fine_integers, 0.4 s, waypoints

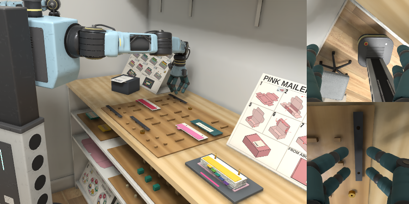R 597 -382 59, -1 1 -100, 82 -57 -1, 25, tips 19 -21 130, 19 20 130, -19 21 130, -19 -20 130. L 416 223 237, 0 0 -100, 0 -100 0, 112, tips 19 66 131, 19 -66 131, -19 -66 131, -19 66 131. Base. Camera -759 -801 538, 86 35 -36, 39 -92 4
59663,-38219,5855,-27806,-14445,53,2518,1859,-2107,13004,1857,2030,13022,-1857,2077,12985,-1857,-2030,13012,41572,22272,23693,31416,10,-34,11170,1857,6610,13104,1857,-6607,13104,-1857,-6607,13104,-1857,6614,13101,0,0,0

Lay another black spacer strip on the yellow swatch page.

59605,-38453,3280,-27808,-14451,32,1764,1859,-2056,13073,1857,2035,13073,-1857,2105,13035,-1857,-2044,13064,41559,22277,23696,31414,9,-46,11170,1857,6610,13104,1857,-6607,13105,-1857,-6607,13105,-1857,6614,13101,1,0,1
